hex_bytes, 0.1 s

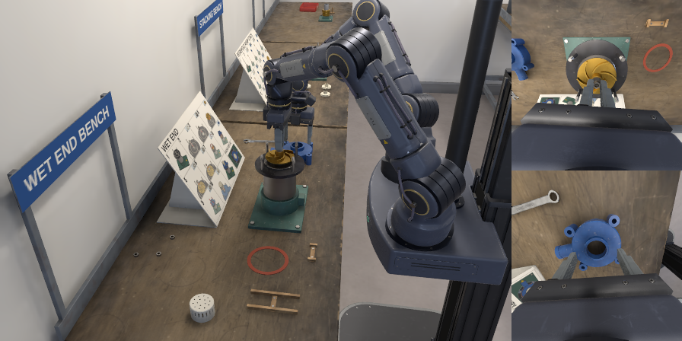R 128 808 1543, 0 100 0, 96 0 -28, 76. L 50 659 1229, 0 100 0, -27 0 -96, 12. Base. Camera 888, -2 52 85, 100 3 0

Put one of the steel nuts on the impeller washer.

8008008008008008004F27FB7FD8047F480EAD6EA9800800800
